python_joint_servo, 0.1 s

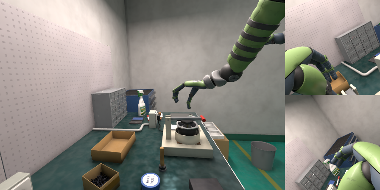R joints -9 -23 23 140 62 -17 6, 458 -51 542, 54 77 -34, 84 -54 10, 118, tips 15 -28 141, 23 110 144, 6 110 144. L joints -17 10 -14 136 45 -46 -34, 602 306 272, 47 11 -88, -77 -44 -46, 55, tips 15 -6 146, 23 -75 144, 6 -75 144. Torso joints 487. Camera 146 852 434, 83 -54 -16, -55 -83 -6
right.servo_j([-0.159, -0.398, 0.409, 2.441, 1.087, -0.293, 0.108])
right.gripper.move(0.118)
right.move_thumb(0.015, -0.028, 0.141)
right.move_index(0.023, 0.110, 0.144)
right.move_middle(0.006, 0.110, 0.144)
left.servo_j([-0.302, 0.183, -0.251, 2.374, 0.791, -0.799, -0.585])
left.gripper.move(0.055)
left.move_thumb(0.015, -0.006, 0.146)
left.move_index(0.023, -0.075, 0.144)
left.move_middle(0.006, -0.075, 0.144)
torso.move(0.487)

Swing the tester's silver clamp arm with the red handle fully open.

right.servo_j([-0.159, -0.399, 0.409, 2.441, 1.088, -0.291, 0.107])
left.servo_j([-0.421, 0.320, -0.124, 2.449, 1.006, -1.189, -0.548])
left.gripper.move(0.054)
